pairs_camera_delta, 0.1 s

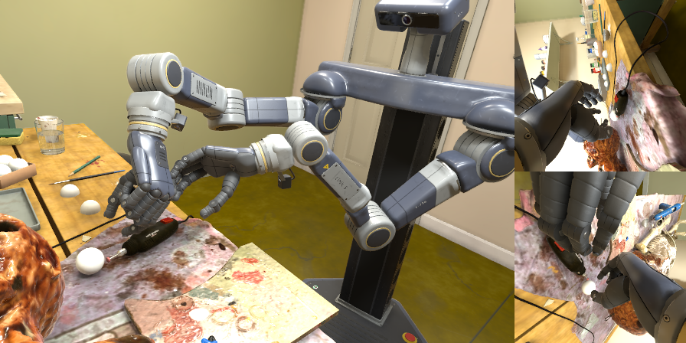R -214 76 546, -66 75 2, 72 64 -27, 14, tips 15 26 124, 15 67 125, 6 43 74, -10 40 66, -21 39 60. L -118 54 622, -57 70 -43, 82 41 -41, 56, tips 15 -11 124, 21 -82 125, 4 -83 125, -12 -83 122, -27 -85 109. Camera 1175, 10 -92 -38

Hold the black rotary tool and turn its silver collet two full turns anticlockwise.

R: position x=-1 y=+11 z=+4 grip=-1 thumb thumb_x=+0 thumb_y=+0 thumb_z=+0 index index_x=+0 index_y=+0 index_z=+0 middle middle_x=+0 middle_y=+0 middle_z=-1 ring ring_x=+0 ring_y=+0 ring_z=-1 little little_x=+0 little_y=+0 little_z=+0 | L: position x=+0 y=+10 z=+4 grip=-1 thumb thumb_x=+0 thumb_y=-1 thumb_z=-1 index index_x=+0 index_y=+0 index_z=+0 middle middle_x=+0 middle_y=+0 middle_z=+0 ring ring_x=+0 ring_y=+0 ring_z=+0
